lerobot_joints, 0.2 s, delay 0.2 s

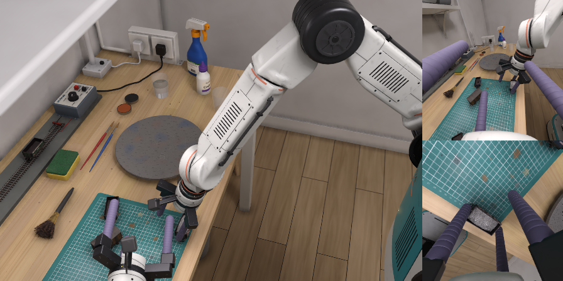R joints 136 -13 18 104 -35 -19 154, 629 -46 837, 32 0 -95, 95 -1 32, 79. L joints 127 52 29 107 63 -51 61, 636 117 1044, 30 -95 -7, -95 -31 7, 116. Torso joints 692. Camera 325 555 1767, 23 -68 -69, -95 -30 -2
{"right_j1.pos": 136.1, "right_j2.pos": -12.5, "right_j3.pos": 18.1, "right_j4.pos": 104.0, "right_j5.pos": -35.4, "right_j6.pos": -19.0, "right_j7.pos": 153.7, "right_grip.pos": 68, "left_j1.pos": 127.0, "left_j2.pos": 52.3, "left_j3.pos": 29.3, "left_j4.pos": 106.6, "left_j5.pos": 63.3, "left_j6.pos": -50.8, "left_j7.pos": 60.7, "left_grip.pos": 100, "t1.pos": 691.8}

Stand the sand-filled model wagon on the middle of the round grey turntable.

{"right_j1.pos": 138.0, "right_j2.pos": -10.4, "right_j3.pos": 19.8, "right_j4.pos": 104.5, "right_j5.pos": -35.5, "right_j6.pos": -22.0, "right_j7.pos": 154.3, "right_grip.pos": 65, "left_j1.pos": 127.0, "left_j2.pos": 52.3, "left_j3.pos": 29.4, "left_j4.pos": 106.6, "left_j5.pos": 63.3, "left_j6.pos": -50.7, "left_j7.pos": 60.6, "left_grip.pos": 100, "t1.pos": 692.4}
